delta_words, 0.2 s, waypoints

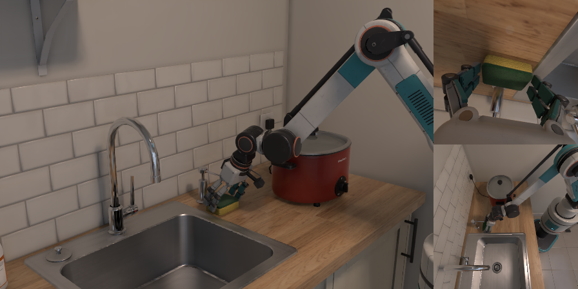R 11 621 1450, -34 89 32, -69 0 -73, 108. Camera 652, 0 29 96, 100 1 0

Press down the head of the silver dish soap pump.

R up 3 near 1
